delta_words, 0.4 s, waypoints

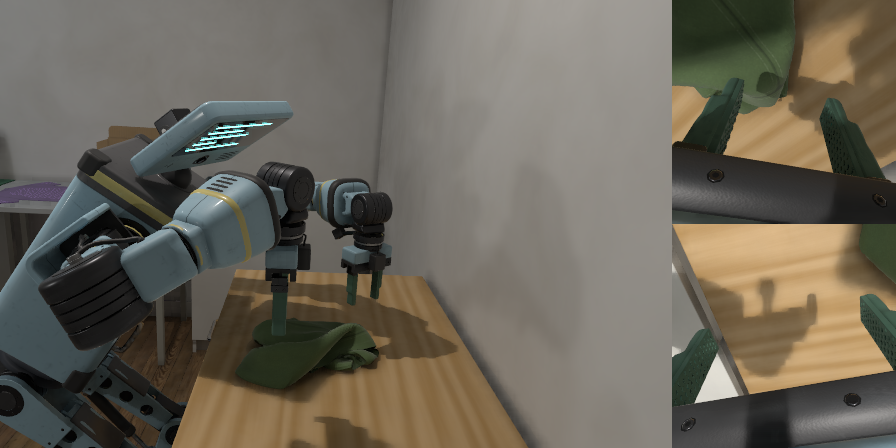R -69 361 768, 0 100 0, -7 0 100, 110. L 92 460 1081, -1 100 1, 79 0 62, 60. Base. Camera 1370, 2 26 97, 100 -6 0

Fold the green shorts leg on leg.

R right 0 L right 1 down 1 near 5 cw 2 B500500500
